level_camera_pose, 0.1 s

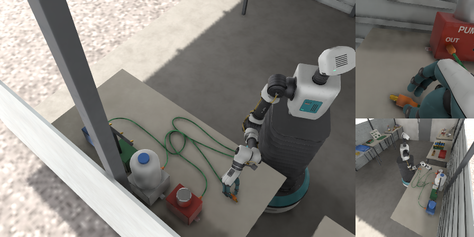R 256 1577 638, 15 86 -49, -85 -14 -51, 21, tips 15 29 125, 24 65 125, 6 64 125, -10 40 66, -22 39 59. Base. Camera 1608, -2 81 58, 100 2 0
R564894409515586451415486449021t500500500i500500500m500500500r500500500l500500500 B500500500

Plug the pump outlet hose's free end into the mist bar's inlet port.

R564898409515586451415486450013t500504500i500496500m500495500
